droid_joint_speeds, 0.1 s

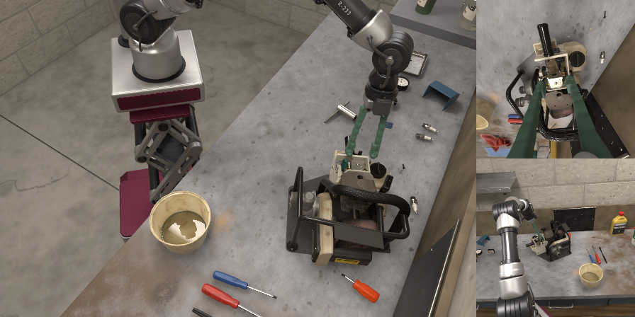R joints 35 49 -10 70 -4 55 69, 515 -469 184, -7 -21 -97, 95 -31 0, 43. Torso joints 327. Camera 91 -953 895, 13 59 -80, 98 -21 0

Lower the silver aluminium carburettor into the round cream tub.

[0.02, 0.12, 0.00, -0.01, 0.01, -0.11, 0.00, 0.55, 0.000]
